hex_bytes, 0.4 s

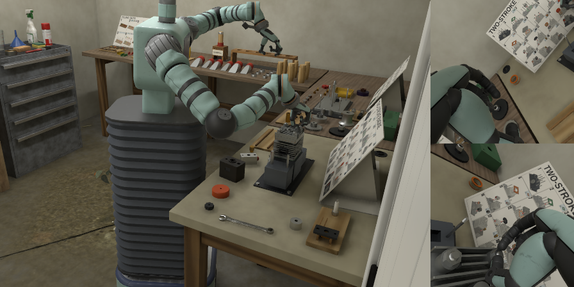R 324 510 1304, 8 100 3, 94 -8 34, 3, tips 14 27 90, 16 49 92, 6 37 56. L 245 330 1675, 0 100 -1, -89 0 47, 25, tips 14 -14 91, 13 -65 92, 5 -37 62. Base. Camera 694, 1 41 91, 100 -3 0

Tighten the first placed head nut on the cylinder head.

7FA7FC8097EE7D89B7FE780081A7F38067E67E88008008007FC804800800800800AFA800800800800800800800800800800800800
